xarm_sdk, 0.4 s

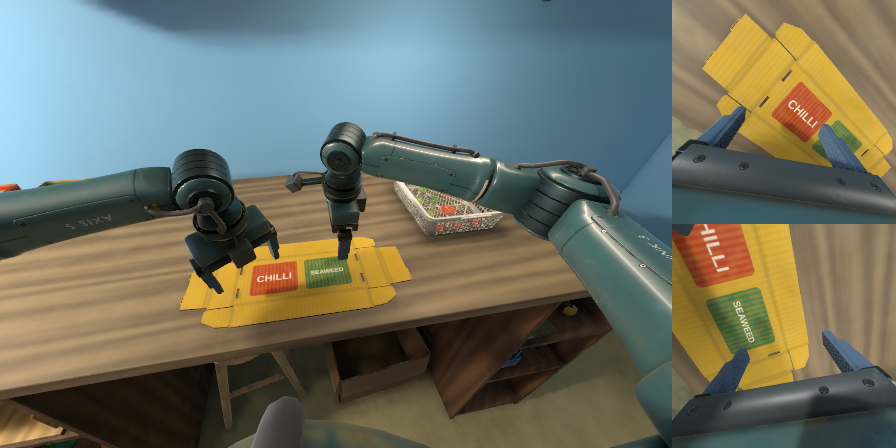R 520 -93 68, 21 -1 -98, 98 -2 21, 102. L 449 91 69, 23 -1 -97, 47 -87 12, 102. Base. Head -10 38. Camera 114 -15 415, 78 -14 -61, -18 -98 0
right.set_servo_cartesian([520.0, -93.3, 68.5, 167.6, 0.0, 88.6])
right.set_gripper_position(788)
left.set_servo_cartesian([449.0, 90.8, 69.4, 172.9, -11.4, 29.8])
left.set_gripper_position(788)
base.move(0.0, 0.0, 0.0)
head.move(-10.1, 37.9)

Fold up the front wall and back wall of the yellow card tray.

right.set_servo_cartesian([527.3, -92.3, 65.6, 176.4, -0.3, 88.6])
left.set_servo_cartesian([431.0, 89.9, 63.4, 175.7, -1.9, 71.3])
base.move(-0.1, 0.2, 0.0)
